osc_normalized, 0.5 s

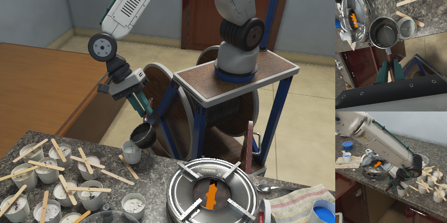R 387 -529 124, 49 30 -82, -56 -61 -56, 16. Camera 1007 -813 666, -67 40 -62, 50 86 0

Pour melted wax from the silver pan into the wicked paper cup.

[0.051, 0.081, 0.030, -0.356, 0.228, -0.001, 1.00]
